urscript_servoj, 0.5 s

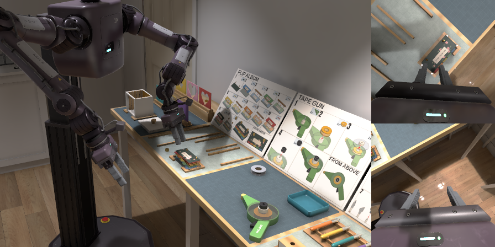R joints 24 110 -69 120 -14 1 -98, 372 -433 145, 47 17 -87, 35 -94 0, 71. L joints 65 20 -95 102 -72 -44 -22, 411 -1 83, 32 -7 -95, -14 -99 2, 30. Torso joints 820. Camera 899 -1435 771, -29 88 -38, 95 31 0
servoj([0.4247, 1.9155, -1.2058, 2.0879, -0.2472, 0.0166, -1.7154]) # right
rq_move(90) # right
servoj([1.1287, 0.3528, -1.6592, 1.7876, -1.2589, -0.7655, -0.3877]) # left
rq_move(185) # left
set_torso([0.820])

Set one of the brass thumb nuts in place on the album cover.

servoj([0.4245, 1.9153, -1.2060, 2.0891, -0.2471, 0.0150, -1.7154]) # right
servoj([1.3087, 0.2766, -1.8342, 1.8044, -1.3509, -0.4674, 0.3737]) # left
